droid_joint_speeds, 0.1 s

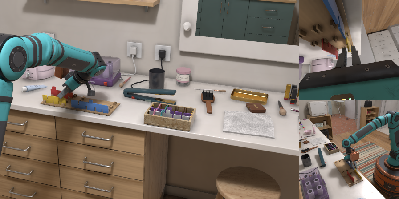R joints -12 21 93 46 74 -108, 782 314 58, -17 67 -72, -97 -24 0, 14. Camera -255 -737 690, 79 46 -41, 52 -85 3

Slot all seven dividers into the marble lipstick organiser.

[0.00, 0.00, 0.00, 0.00, 0.00, 0.00, 1.00]
